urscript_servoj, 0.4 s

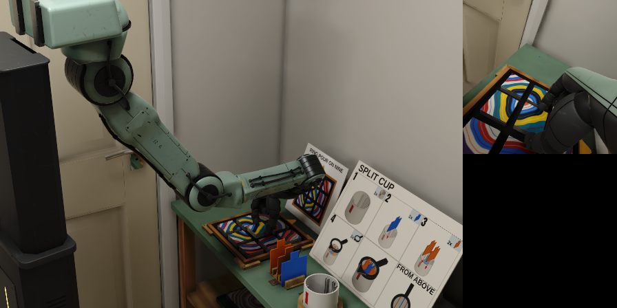R joints 6 29 60 38 -98 -82, 597 71 837, -21 3 -98, 13 99 0, 28, tips 20 24 149, 20 88 150, 8 54 76, -13 52 67. Torso joints 723. Camera -564 -1308 1962, 54 71 -44, 80 -60 1
servoj([0.1036, 0.5044, 1.0522, 0.6569, -1.7099, -1.4261])
rq_move(192)
set_thumb([0.020, 0.024, 0.149])
set_index([0.020, 0.088, 0.150])
set_middle([0.008, 0.054, 0.076])
set_ring([-0.013, 0.052, 0.067])
set_torso([0.723])

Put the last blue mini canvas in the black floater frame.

servoj([0.1036, 0.5047, 1.0485, 0.6566, -1.7072, -1.4280])
rq_move(190)
set_thumb([0.020, 0.023, 0.149])
set_index([0.020, 0.089, 0.150])
set_middle([0.008, 0.053, 0.076])
